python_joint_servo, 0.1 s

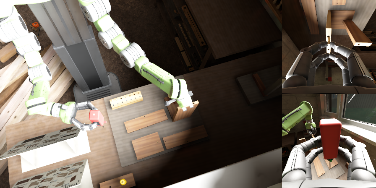R joints -6 -9 64 75 85 -85 72, 584 64 1299, 45 88 -17, 89 -46 0, 35, tips 18 -23 145, 18 28 146, -18 28 146, -18 -23 145. L joints 24 31 52 30 29 -131 17, 589 509 1134, 0 34 -94, -100 1 0, 2, tips 18 8 147, 18 -10 147, -18 -5 146, -18 6 146. Torso joints 824. Base. Camera 901 188 2208, -37 10 -92, 30 95 -2
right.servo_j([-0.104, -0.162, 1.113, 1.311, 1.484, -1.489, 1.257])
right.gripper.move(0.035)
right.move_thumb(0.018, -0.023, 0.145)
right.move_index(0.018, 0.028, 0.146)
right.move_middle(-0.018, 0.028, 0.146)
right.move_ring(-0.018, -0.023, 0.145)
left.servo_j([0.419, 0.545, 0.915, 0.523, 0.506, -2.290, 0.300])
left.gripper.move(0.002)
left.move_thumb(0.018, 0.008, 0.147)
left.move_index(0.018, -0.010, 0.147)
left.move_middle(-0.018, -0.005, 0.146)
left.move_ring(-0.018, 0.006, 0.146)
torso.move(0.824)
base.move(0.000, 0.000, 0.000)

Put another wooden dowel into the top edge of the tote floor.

right.servo_j([-0.104, -0.163, 1.113, 1.312, 1.485, -1.490, 1.257])
right.gripper.move(0.020)
right.move_thumb(0.019, 0.015, 0.124)
right.move_index(0.019, -0.026, 0.112)
right.move_middle(-0.017, -0.026, 0.113)
right.move_ring(-0.017, 0.026, 0.112)
left.servo_j([0.419, 0.546, 0.912, 0.524, 0.503, -2.285, 0.298])
left.gripper.move(0.000)
left.move_thumb(0.018, -0.002, 0.142)
left.move_index(0.015, 0.005, 0.140)
left.move_middle(-0.018, 0.007, 0.140)
left.move_ring(-0.018, -0.005, 0.140)
